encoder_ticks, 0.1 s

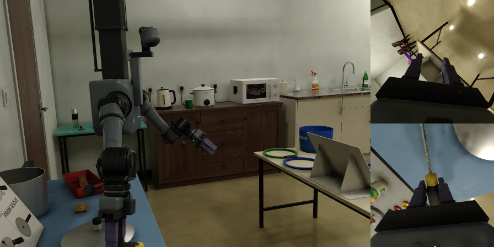R joints 15 52 58 61 19 -100 -78, 207 -903 81, -4 -25 -97, 16 95 -26, 31. L joints 30 26 -60 128 -2 -81 102, 471 -5 82, 76 -26 -60, -21 77 -60, 48. Torso joints 305. Base. Camera 443 -1648 513, -6 98 -17, 100 6 -4
2219,2636,2707,2738,2264,905,1159,31,2388,2348,1367,3499,2026,1125,3204,48,305,0,0,2048

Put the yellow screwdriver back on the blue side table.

2220,2637,2709,2738,2255,904,1166,0,2389,2348,1378,3499,1987,1125,3235,48,299,0,0,2048
